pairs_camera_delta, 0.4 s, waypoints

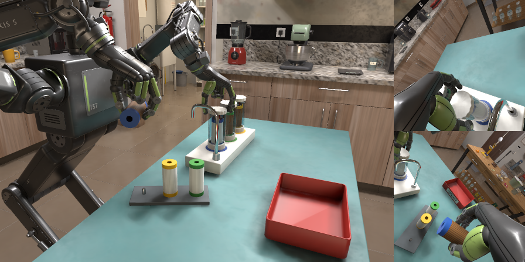R -127 -40 616, -1 94 35, 100 2 -1, 30, tips 16 22 124, 24 67 125, 6 67 125, -10 43 56, -22 41 51. L 65 -69 922, -1 94 35, -92 12 -36, 66, tips 15 -6 124, 24 -88 126, 6 -87 125, -10 -41 66, -22 -39 59. Base. Camera 432, 1 -94 -35

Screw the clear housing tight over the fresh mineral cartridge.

R: position x=+1 y=+0 z=+0 grip=-15 thumb thumb_x=+1 thumb_y=+15 thumb_z=-4 index index_x=-2 index_y=-7 index_z=-2 middle middle_x=+0 middle_y=-7 middle_z=-3 ring ring_x=+0 ring_y=+0 ring_z=+0 little little_x=+0 little_y=+0 little_z=+0 | L: position x=-2 y=+0 z=+3 rotation rx=+0.2 ry=-2.2 rz=-0.2 grip=-1 thumb thumb_x=+0 thumb_y=+0 thumb_z=+0 index index_x=+0 index_y=-1 index_z=+0 middle middle_x=+0 middle_y=-1 middle_z=+0 ring ring_x=+0 ring_y=+0 ring_z=+0 little little_x=+0 little_y=+0 little_z=+0 | base forward=+0 left=+0 turn_left=+0.0
